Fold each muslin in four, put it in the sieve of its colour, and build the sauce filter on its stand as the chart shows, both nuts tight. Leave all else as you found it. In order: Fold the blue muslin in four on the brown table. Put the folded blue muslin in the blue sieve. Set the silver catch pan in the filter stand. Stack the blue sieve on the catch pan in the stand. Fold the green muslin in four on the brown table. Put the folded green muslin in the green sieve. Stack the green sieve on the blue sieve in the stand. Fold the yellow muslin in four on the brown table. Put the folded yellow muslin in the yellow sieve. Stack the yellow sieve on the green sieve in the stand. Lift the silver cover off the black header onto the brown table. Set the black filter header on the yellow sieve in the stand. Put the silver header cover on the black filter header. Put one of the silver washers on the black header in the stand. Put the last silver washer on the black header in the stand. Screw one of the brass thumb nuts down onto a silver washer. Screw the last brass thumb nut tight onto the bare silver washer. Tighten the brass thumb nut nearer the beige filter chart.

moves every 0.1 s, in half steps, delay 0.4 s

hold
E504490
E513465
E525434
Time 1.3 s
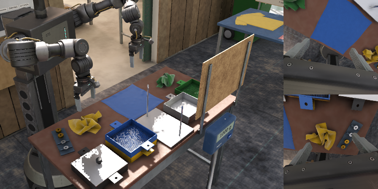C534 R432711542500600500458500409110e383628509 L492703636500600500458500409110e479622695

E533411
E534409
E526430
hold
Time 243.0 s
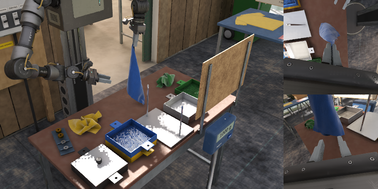C534 R454721617593531518519498402037e351673560 L489672628487599494460500592002e538589676

R493508510
L500498497
L501500499
hold
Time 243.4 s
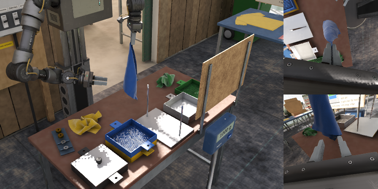C534 R448726620599515504504500400037e345685575 L486669626493600498471500596002e532581670

hold
hold
hold
R500500500
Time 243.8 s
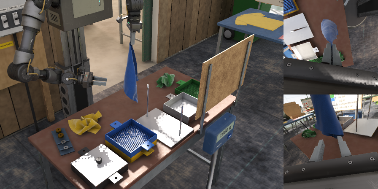C534 R448727621599512501501500400037e345687579 L486668626493600499473500596002e530580669

hold
hold
hold
hold
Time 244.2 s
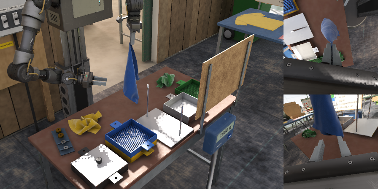C534 R448726621599512501501500400037e345687579 L486668626493600498473500596002e530580669

hold
hold
hold
hold
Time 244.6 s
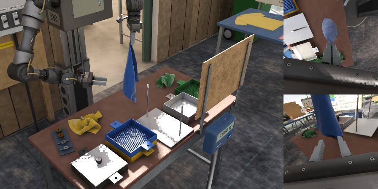C534 R448727621599512501501500400037e345687579 L486668626493600498473500596002e530580669

hold
hold
hold
hold
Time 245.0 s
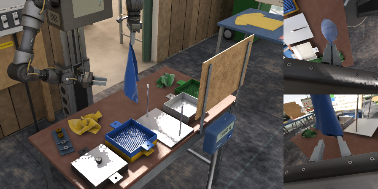C534 R448727621599512501501500400037e345687579 L486668626493600498473500596002e530580669

hold
hold
hold
hold
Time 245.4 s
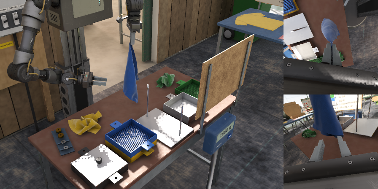C534 R448727621599512501501500400037e345687579 L486668626493600498473500596002e530580669

hold
hold
hold
hold
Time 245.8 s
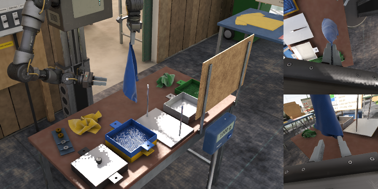C534 R448727621599512501501500400037e345687579 L486668626493600498473500596002e530580669

hold
hold
hold
hold
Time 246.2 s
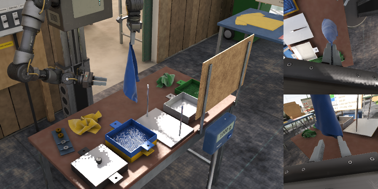C534 R448727621599512501501500400037e345687579 L486668626493600498473500596002e530580669

hold
hold
hold
hold
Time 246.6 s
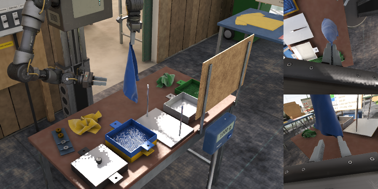C534 R448727621599512501501500400037e345687579 L486668626493600498473500596002e530580669

hold
hold
hold
hold
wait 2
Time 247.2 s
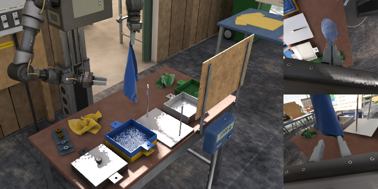C534 R448727621599512501501500400037e345687579 L486668626493600498473500596002e530580669

hold
R500500500501502499500 L500500500500494500500
R503500500501504499500 L500500497500486500500
R506500500500506500500 L501500496500478500500
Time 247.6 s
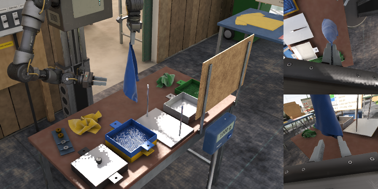C534 R448727621599512501501500400037e345687579 L486668626493600498473500596002e530580669

R507500499499508501500 L503498494500470500500
R509500497500508500500 L503498494500466500500
R509500497500508500500 L503500492500466500500
R508500500500508500500 L503500492500466500500
R508500500500510500500 L502500493500466500500
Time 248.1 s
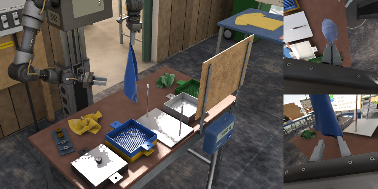C534 R448727621599512499499501400037e345688580 L486668625494600498465500594002e530580669

R507500499500510500500 L502500493500466500500
R507500499500508500500 L502500493500466500500e497498497
R507500499500508500500 L502500493500466500500e492484497
R507500499501508501500 L502500493499466499500e490476498
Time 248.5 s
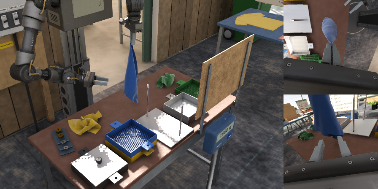C534 R450727620599512494494500400037e346690583 L486668624494600497445499583002e531581668

R507500499501510501500 L502498493500466500500
R507500499500510500500 L502498493500466500500
R508502500499508501500 L503500494500466500500
R508500500499508501500 L504500493500466500500
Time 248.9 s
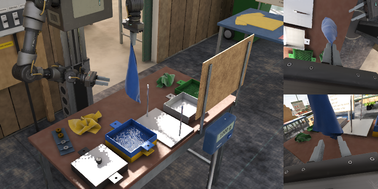C534 R451727620599512488488500401037e347692587 L487668622495600495427499568002e530580668

R508500500500508500500 L504500493500466500500
R507500499500510500500 L502500493500466500500
R507500499500508500500 L502500493499466499500e496496496
R507500499500508500500 L502498493500466500500
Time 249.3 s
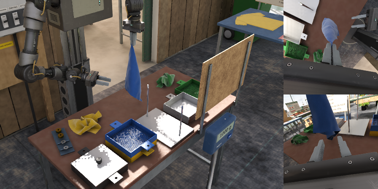C534 R453727620598513482482500402037e348694591 L487668621497600494413500549002e529579667

R506500497500508500500 L503498494500466500500
R507500499500510500500 L503500494500466500500
R508500500500510500500 L502500493500466500500
R508500500500508500500 L502500493500468500500
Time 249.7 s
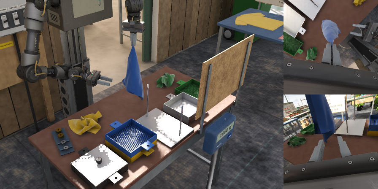C534 R455727620596513476476500403037e349696595 L488668619498600494404500528002e528580666

R507500499500508500500 L503500494500468500500
R507500499501508501500 L504500493499466499500
R507500499501510501500 L503500492500466500500e490486496
R507500499500508500500 L502500493500466500500e485476496
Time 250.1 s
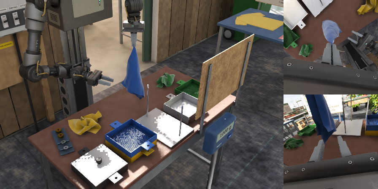C534 R456727619595513471470500405037e351698599 L488668618500600493400500505002e528580665

R506500500500508500500e501510530 L503498494500466500500
R506500497500508500500e497508531 L500498494500468500500
R506500500500508500500 L501498496500472500500e506522494
R506500500 L501500496500480500500e510536493
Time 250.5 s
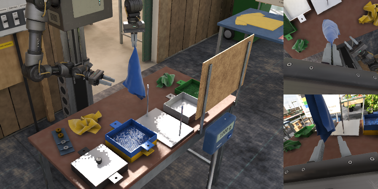C534 R457727619593514465465501406037e352699602 L489668617501600493402500482002e527580664

L503502497500488500500
hold
R500500500500502500500 L500500500
hold
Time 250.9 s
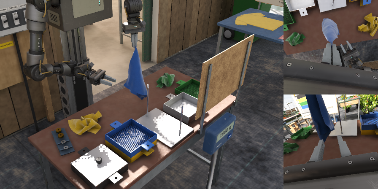C534 R459727619591513460460501408037e352701608 L489668615503600494408500461002e525579663

hold
hold
hold
hold
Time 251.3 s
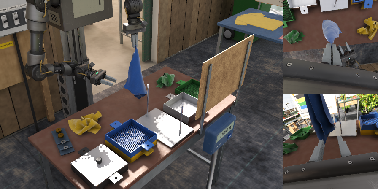C534 R459727619590513459459500409037e353701609 L490668615503600494410500457002e526582662

hold
hold
hold
hold
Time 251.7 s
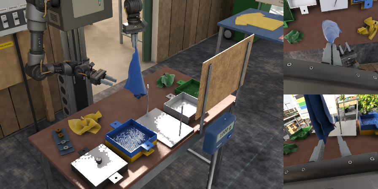C534 R459727619590513459458500409037e353701609 L490668615503600494410500457002e526582662

hold
hold
hold
hold
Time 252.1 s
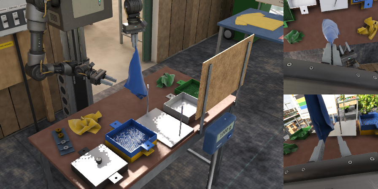C534 R459727619590513459458500409037e353701609 L489668615503600494410500457002e526582662

hold
hold
hold
hold
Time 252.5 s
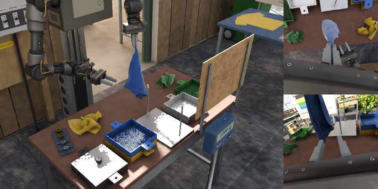C534 R459727619590513459458500409037e353701609 L489668615503600494410500457002e526582662

hold
R504498487500492500500
R512496475500486500500
R519496459499476501500
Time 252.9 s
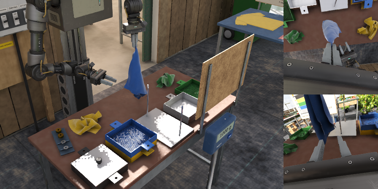C534 R459727619590513459458500409037e353701609 L489668615503600494410500457002e526582662

R525494454501470501500
R529494452500466500500
R530496462500468500500
R530500474499480501500
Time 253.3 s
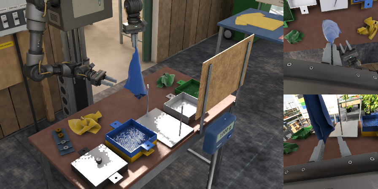C534 R461727616592513464464500407037e353700604 L489668615503600494410500457002e526582662

R530500479500492503497
R533500485501498501497e527496485
R534500489e531498489
R537500495
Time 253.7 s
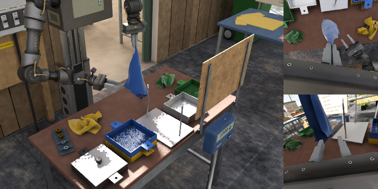C534 R466726607598514484484500401037e353693585 L489668615503600494410500457002e526582662

R538502502
R532502508
R524502510
R513502507
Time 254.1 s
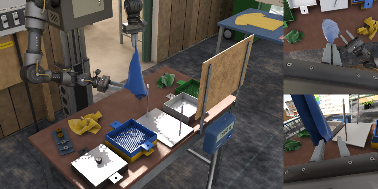C534 R473726604598514486486500401034e358691581 L489668615503600494410500457002e526582662

hold
hold
hold
hold
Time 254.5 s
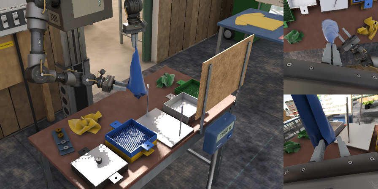C534 R479726606598514486486500401034e363692582 L490668615503600494410500457002e526582662

hold
hold
hold
hold
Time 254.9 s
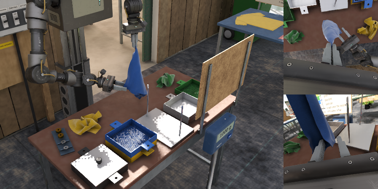C534 R479726606598514486486500401034e364693583 L489668615503600494410500457002e526582662

hold
hold
hold
hold
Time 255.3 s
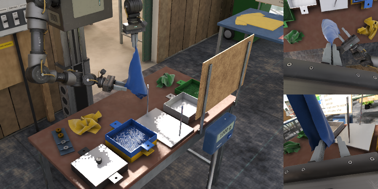C534 R479726606598514486486500401034e364693583 L489668615503600494410500457002e526582662

hold
hold
hold
R500500500500500500466
